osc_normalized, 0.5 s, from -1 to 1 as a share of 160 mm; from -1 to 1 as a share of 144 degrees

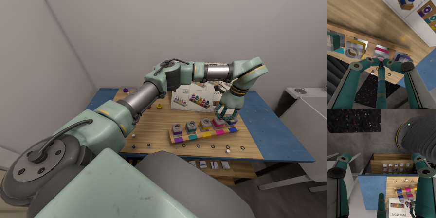R 334 -420 278, 0 0 -100, 0 100 0, 142, tips 0 -82 147, 71 41 147, -71 41 147. L 542 -21 133, 0 0 -100, 100 3 0, 10, tips 0 12 146, 12 -7 145, -12 -7 146. Base. Head 32 47. Camera 93 40 558, 57 37 -73, 54 -84 0

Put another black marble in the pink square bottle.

[0.000, -0.002, -0.001, 0.000, 0.000, 0.000, -1.00, 0.000, 0.000, 0.000, 0.000, 0.000, 0.000, 0.000, 0.000, 0.000, -0.002, 0.007, -0.002, 0.000, 0.000, 0.000, 1.00, 0.000, 0.000, 0.000, 0.000, 0.000, 0.000, 0.000, 0.000, 0.000, 0.000, 0.000, 0.000, 0.000, 0.000]
